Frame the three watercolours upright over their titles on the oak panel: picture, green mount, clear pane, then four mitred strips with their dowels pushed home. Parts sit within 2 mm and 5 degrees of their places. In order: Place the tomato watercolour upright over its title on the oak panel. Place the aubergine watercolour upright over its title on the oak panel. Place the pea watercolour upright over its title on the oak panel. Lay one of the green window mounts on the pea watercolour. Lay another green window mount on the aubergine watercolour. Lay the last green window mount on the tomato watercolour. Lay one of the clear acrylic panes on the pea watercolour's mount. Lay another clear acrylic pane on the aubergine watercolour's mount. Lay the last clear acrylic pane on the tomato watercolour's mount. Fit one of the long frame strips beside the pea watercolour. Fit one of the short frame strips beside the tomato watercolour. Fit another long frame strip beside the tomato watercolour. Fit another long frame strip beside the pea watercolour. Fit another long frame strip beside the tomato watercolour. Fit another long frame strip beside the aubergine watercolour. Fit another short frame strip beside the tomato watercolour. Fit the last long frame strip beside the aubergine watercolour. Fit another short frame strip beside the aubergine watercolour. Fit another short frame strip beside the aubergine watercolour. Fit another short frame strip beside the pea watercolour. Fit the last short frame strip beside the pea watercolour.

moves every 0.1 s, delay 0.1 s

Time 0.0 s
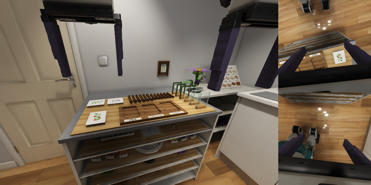C521 R560517302500600500599500513128e602484250 L469512314500600500401500487128e440480254 E492521

hold
R500498500 L500498500
R500494500e500494500 L500494500e500494500
R500488500e501487500 L500488500e499487499
R500483500e501482500 L500482500e499481499
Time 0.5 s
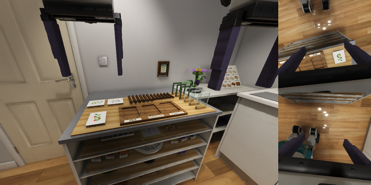C521 R560517302500600500599500513128e602484250 L469511314500600500401500487128e441480254 E492521

R500478500e499479500 L500478500e501480501
R500474500e497477500 L500474500e509478498
R500475500e498478500 L500475500e510478497
R500478500e499479500 L501478500e503479498
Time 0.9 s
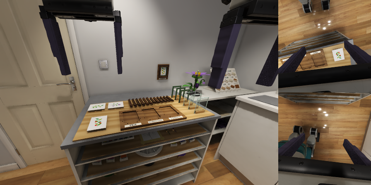C521 R560515302500600500599500513128e601483250 L469510314500600500401500487128e443480254 E492521

R500480500e500480500 L500480500e500480500
R500480500e500480500 L499480500e500479500
R500480500e500480500 L500479500e500479499
R500480500e500479500 L501479500e500479500
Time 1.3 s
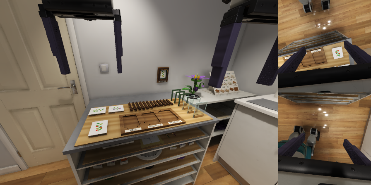C521 R560515302500600500599500513128e601483250 L469510314500600500401500487128e443480254 E492521

R500480500e500479500 L500480500e498479501
R500480500e501480500 L500481500e497480501
R500479500e500480500 L500480500e500480500
R500479500e500480500 L500479501e501479499
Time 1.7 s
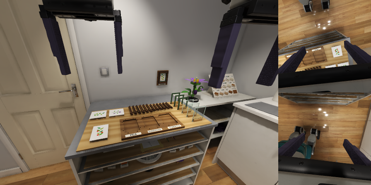C521 R560515302500600500599500513128e601483250 L469510314500600500401500487128e443480254 E492521

R500480500e500479500 L500479500e500479500
R500480500e500480500 L500480500e499480500
R500481500e501480500 L500481500e496481501
R500485500e503481499 L500485500e491481502
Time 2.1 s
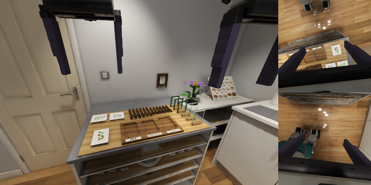C521 R560516302500600500599500513128e601484250 L469510314500600500401500487128e442480254 E492521

R500491500e503486499 L500491500e492485500
hold
L500499500
hold
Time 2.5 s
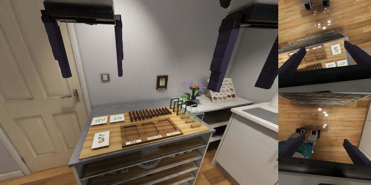C521 R560517302500600500599500513128e602484250 L469512314500600500401500487128e440480254 E492521

hold
hold
B501500497
B502500488
B504500476
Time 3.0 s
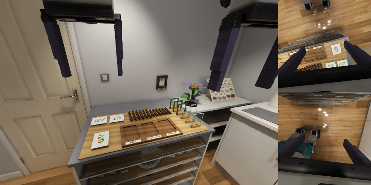C521 R560517302500600500599500513128e602484250 L469512314500600500401500487128e441480254 E492521

R501500500 B506500464
B508500454
R501500500 L501500501 B510499445
B512499437
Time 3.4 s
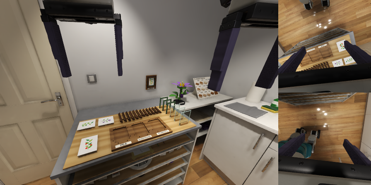C521 R560517302500600500599500513128e602484250 L469512314500600500401500487128e441480255 E492521

B513499431
R501500500 L501500500 B513499427
B513499425
B513499424
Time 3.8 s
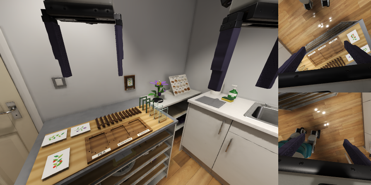C521 R560517302500600500599500513128e602484249 L470512314500600500401500487128e441480255 E492521

B513499426
B513499429
B512500435
B510500442
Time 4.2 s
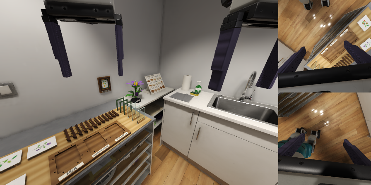C521 R560517302500600500599500513128e602484249 L470512314500600500401500487128e441480255 E492521

B509499450
B507499459
B505500470
R499499500 B503500482
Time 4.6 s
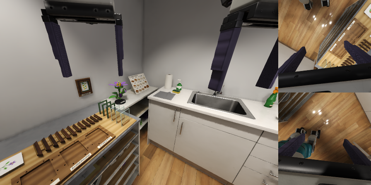C521 R560517302500600500599500513128e602484249 L470512314500600500401500487128e441480254 E492521

R497499500 L497499499 B502500494
R498500500 B508500500
B520500501
B534500500
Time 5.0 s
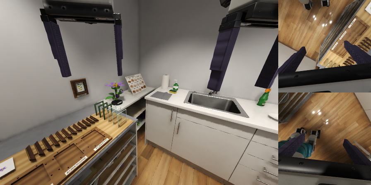C520 R560517302500600501599500513128e602484251 L469511314500600501401500487128e440480256 E492521

B546500500
B554500500
L500501501 B559500499
B560500499
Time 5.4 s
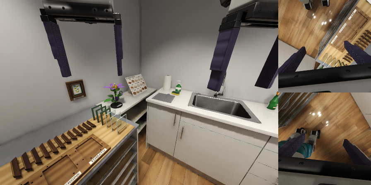C521 R560517302500600500599500513128e602484250 L469512314500600500401500487128e440480255 E492521

B559500500
B554500500
B546500500
B536500500
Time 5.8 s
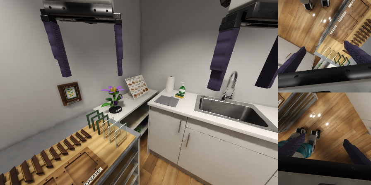C521 R560517302500600500599500513128e602484249 L469512314500600500401500487128e441480254 E492521

B524500500
B511500500
B502500504
B501500514
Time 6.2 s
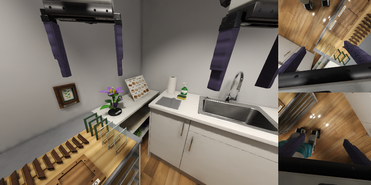C521 R560517302500600500599500513128e602484250 L469512314500600500401500487128e440480254 E492521

B504500526
L498501502 B507500538
B510501548
R499500501 B512501557
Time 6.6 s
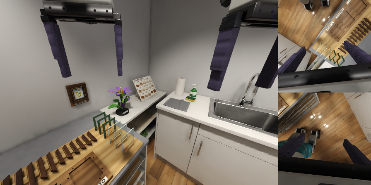C521 R560517302500600500599500513128e602484250 L469512314500600500401500487128e440480254 E492521

B512501564
L499500500 B513501569
B514501573
B514501576
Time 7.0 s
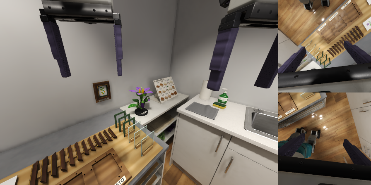C521 R560517302500600500599500513128e601484250 L469512314500600500401500487128e440480254 E492521

R499500500 B514501576
B514501574
B513500571
L500500500 B512500566
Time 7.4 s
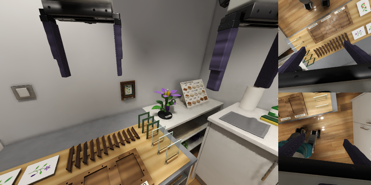C521 R560517302500600500599500513128e602484250 L469512314500600500401500487128e440480254 E492521

B511501558
B509501549
B507500540
R501500499 B505500529
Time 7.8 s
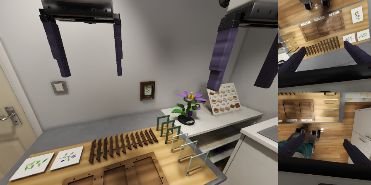C521 R560517302500600500599500513128e602484250 L469512314500600500401500487128e440480254 E492521

R502500499 B503500518
R502500499 L502500500
hold
hold
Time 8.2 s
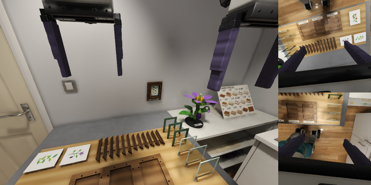C521 R560517302500600500599500513128e602484250 L469512314500600500401500487128e440480254 E492521

hold
hold
E501503
E510521
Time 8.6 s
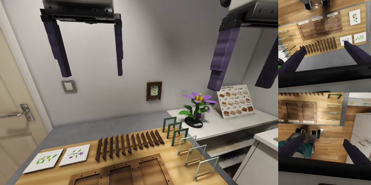C521 R560517302500600500599500513128e602484250 L469512314500600500401500487128e440480254 E492521

E523549
E535574
E538580
E530564
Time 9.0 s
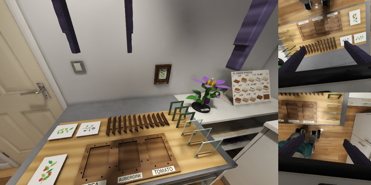C536 R569511296500600500600500501128e604478239 L480506318500600500400500499128e444474263 E499536

hold
hold
hold
hold
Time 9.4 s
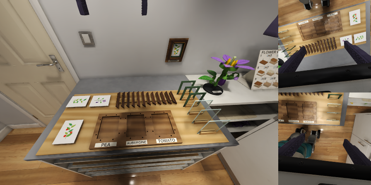C543 R573508293500600500600500495128e605475234 L486503320500600500400500504128e447471267 E503543

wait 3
R501500500
R506500500501501500500
R514501500502504500500
R524502499504507500500e511506487
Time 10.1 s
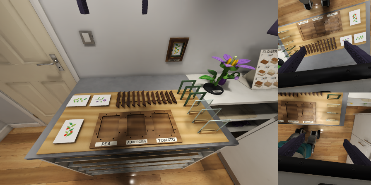C543 R576508293500600502600500493128e606476233 L486503320500600500400500504128e447471267 E503543

R533504497505508501500e515509481
R540506496505510501500e519513478
R547511495506511501500e522518476
R551516494506512502500e525524474
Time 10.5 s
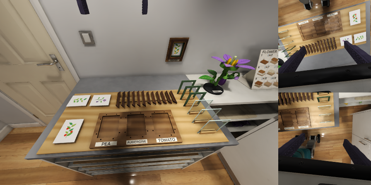C543 R593512291499599510598503478128e615482223 L486503320500600500400500505128e447471267 E503543

R552523493506512502500e526530474
R550530494506511503500e526536476
R546537496505509504500e526542481
R539544500504507504500e524545487
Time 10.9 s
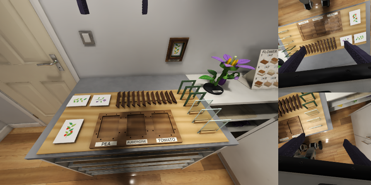C543 R615524289496598519592511463128e627498213 L486503320500600500400500504128e446471267 E503543

R529549506504505503500e522548493
R518551512503502503500e519549501
R506550519503498502500e515548509
R494547525504495501500e511545516
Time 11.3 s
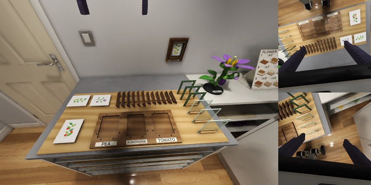C543 R623547294491596525590519461128e635520213 L486503320500600500400500504128e446471267 E503543

R483541530504493500500e508542522
R475535532505491499500e504536529
R469528534505490498500e501532531 Le499500500
R465520534506489497500
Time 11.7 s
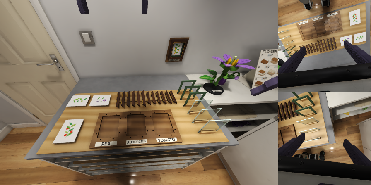C543 R614562307488595530594520474128e637537224 L486503320500600500400500505128e446471267 E503543

R461513535507488496500e496521536
R463510529506489496500e495513530
R468504522506490496500e495508523
R472501517506492497500e495505519
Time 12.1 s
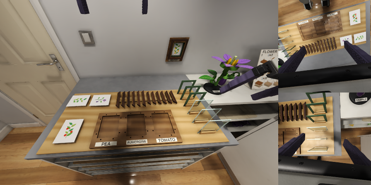C543 R598567320488592537599515493128e635544239 L486503320500600500400500505128e447471267 E503543

R478500513505494498500e496503514
R486500509503496499500e497502510
R494500504e499500503
R499500501
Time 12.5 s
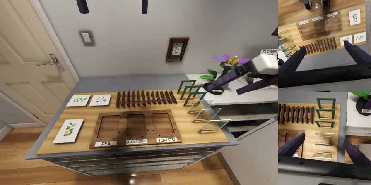C543 R591567325488591540599513500128e634545243 L486503320500600500400500505128e447471267 E503543

R500500500500500500500
hold
hold
R499501506502500499488 L496506499500500500482
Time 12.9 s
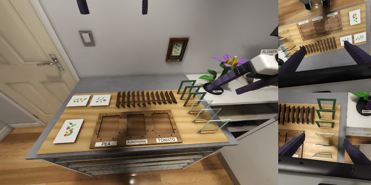C543 R591567325488591540599513500128e634545243 L486503320500600500400500505128e446471267 E503543

R498504514503500499500 L490513499e477498500
R496507525505501498500 L482523499500499500500e461501502
R494510535508501497500 L475532499e454502499
R493512542510502496500 L471537497500499499500e455502494
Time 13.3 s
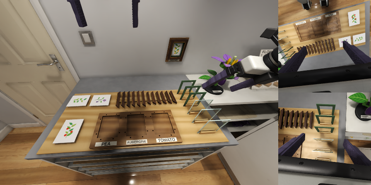C543 R589570335491588547599510500116e631548248 L478513320500600500400500504110e432471267 E503543

R493512546511502496500 L470539496e455508496
R493512547512502496500 L469540496500499500500e456513501
R493513547512502496500 L469541497e459515501
R494513544511502496500 L469541497500499500500e460520503
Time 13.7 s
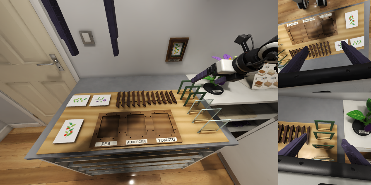C543 R586575355498579561600504498116e626554258 L465530318500600500400500502110e412476266 E503543

R495513538510501496500 L469541497500498500500e462522502
R496515528507501497500 L469541497e464524501
R498515517504501498500 L469540496499499501500e466527501
R499511508 L469540496e469526497
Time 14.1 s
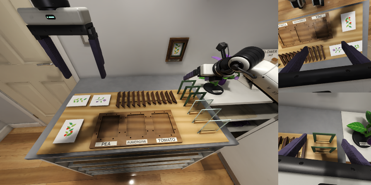C543 R585582368502573569600500497116e621559263 L451549317500600500400500500110e395487266 E503543

R500507502502500500500 L469540497500499500500
L469540497500498500500e470530495
R501501499 L469540497e472533496
L469541497500499500500e473536494
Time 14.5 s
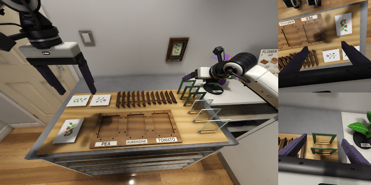C543 R585584369502571570600500497116e622560262 L437567316500600500400500498110e382500264 E503543

L469541497500499500500e476534490
L469540497500499501500e479533489
L469540497500499501500e481532487
L469540497500498500500e483530485
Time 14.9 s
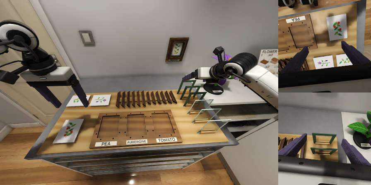C543 R585584369502571570600500497116e622560262 L423585314500600500400500496110e372515259 E503543

L470540497e485530484
L472539497
L476537498501499501500
L484531499
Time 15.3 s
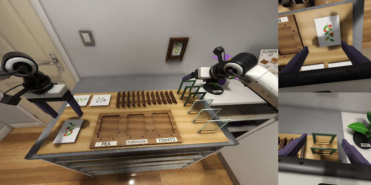C543 R585584369502571570600500497116e622559262 L411602313500600500400500494110e367526253 E503543

L491524499e497511496
L496516500e498509498
L499509500
L501504500
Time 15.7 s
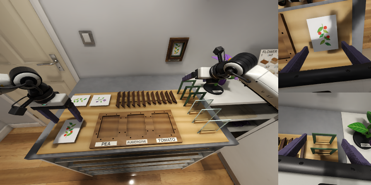C543 R585584369502572570600500497116e622560262 L408610313500600501400500494110e366530252 E503543

hold
hold
hold
L499505500
L499512500
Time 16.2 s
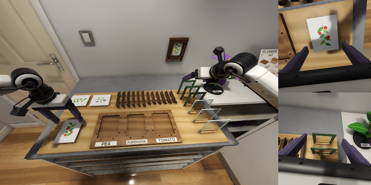C543 R585584369502571570600500497116e622560262 L409611313500600501400500494110e366530252 E503543

L498517500499499500500
L499519501
L499515500
L499508500
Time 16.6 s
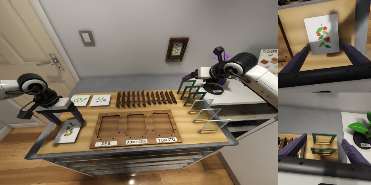C543 R585584369502572570600500497116e622559262 L408618313500600500400500493110e367531254 E503543

L500503500
hold
hold
L500500500500500500484
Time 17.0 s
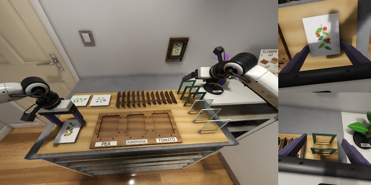C543 R585584369502571570600500497116e622560262 L408620313500600500400500493110e367531254 E503543

hold
hold
hold
hold
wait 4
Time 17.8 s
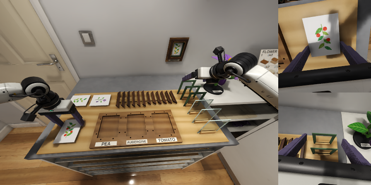C543 R585584369502571570600500497116e622560262 L408620313500600500400500493099e367531254 E503543

L500500500500500500493
L500500500500500500504
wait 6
L500494500
L501488500
L507483501
L515481501
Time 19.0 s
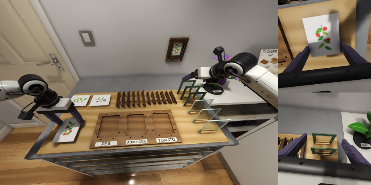C543 R585583369502571570600500497116e622560262 L409615313500600500400500493099e367531254 E503543

L528485503
L541492504e514486528
L549497504501500501500e520485535
L552499505e524487537
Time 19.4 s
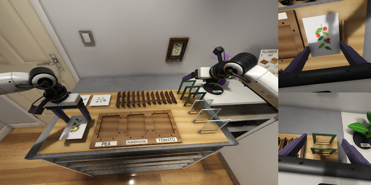C543 R585584369502572570600500497116e622560262 L426611315498600501400498493099e373525265 E503543

L553500504501501500500e528490538
L553500504501500500500e531491537
L553500505e534493535
L553500505501500500500e537494533
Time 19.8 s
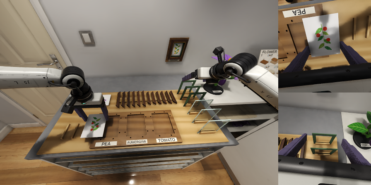C543 R585584369502572570600500497116e622560262 L449611317497600502400497493099e387521282 E503543

L553499505e541495531
L553499505501500500500e543496528
L553499505e546498525
L553500505502500500500
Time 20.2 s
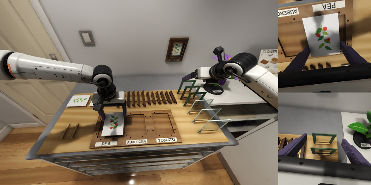C543 R585584369502571570600500497116e622560262 L473610319496600503400496493099e407519295 E503543

L553500505
L553499505
L553499505501500500500
L552500505502500500500
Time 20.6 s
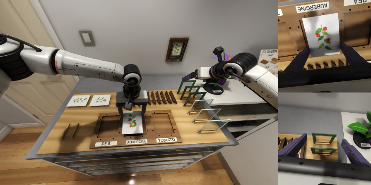C543 R585584369502572570600500497116e622560262 L496610321495600504400496493099e429521302 E503543

L553500505502500500500
L552500505e550503499
L550500505e550505496
L547502505502500500500
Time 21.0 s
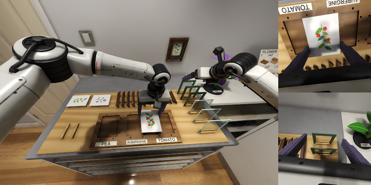C543 R585584369502572570600500497116e622560262 L519610323495600506400495493099e452524302 E503543

L536506504
L523510503
L511510502
L503508501
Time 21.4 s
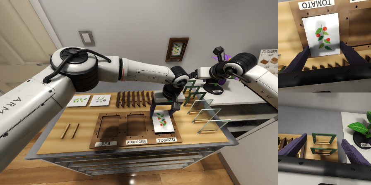C543 R585584369502572570600500497116e622560262 L531614324494600507400495492099e465528299 E503543

hold
L499502500
hold
hold
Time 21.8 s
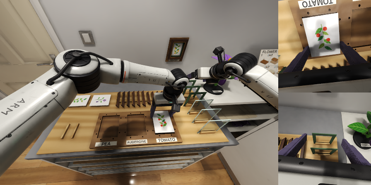C543 R585584369502571570600500497116e622560262 L531615324495600507400495493099e464529299 E503543

L500502499501501500500
L500503499
L500504499
L500504499
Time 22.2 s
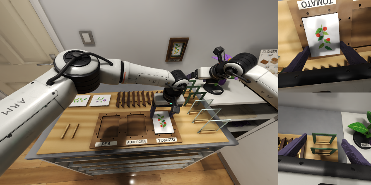C543 R585584369502571570600500497116e622560262 L531616324495600508400495493099e464529300 E503543

L501502500
L501500500
L501500499
L501500499
